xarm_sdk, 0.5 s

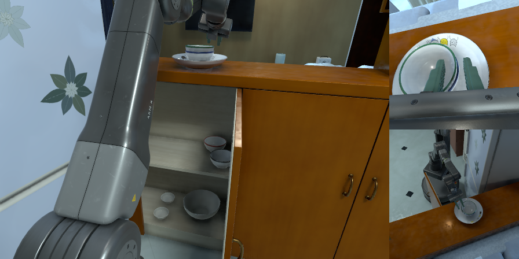R 647 572 555, 45 68 -58, 73 -65 -20, 28. Camera 72 -262 634, 46 78 -41, 86 -50 1
arm.set_servo_cartesian([646.5, 571.8, 555.3, -161.3, -52.1, 33.4])
arm.set_gripper_position(218)

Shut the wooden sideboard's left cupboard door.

arm.set_servo_cartesian([603.7, 478.4, 558.9, -159.1, -45.5, 31.0])
